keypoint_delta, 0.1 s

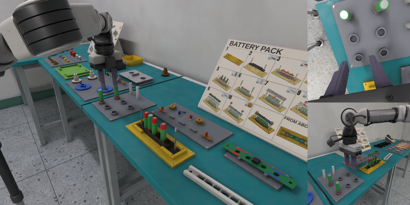R -176 294 747, 1 100 0, 80 0 60, 38. Base. Camera 409, -1 45 89, 100 1 0

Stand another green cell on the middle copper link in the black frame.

R467501536499500500499500500
